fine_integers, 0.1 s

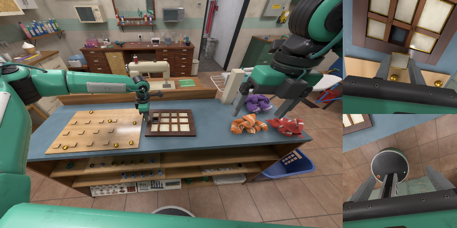R 385 -219 314, 0 0 -100, 0 -100 0, 110. L 598 177 57, 0 0 -100, -99 -17 0, 38. Base. Camera 138 5 530, 72 5 -69, 6 -100 0
38526,-21857,31433,31407,-1,-33,11000,59825,17671,5662,24003,-20226,-51,3751,0,0,0

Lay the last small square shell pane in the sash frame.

38501,-21875,31458,31402,-1,-31,11000,61113,14676,5074,23326,-21091,27,3391,-4,6,-4
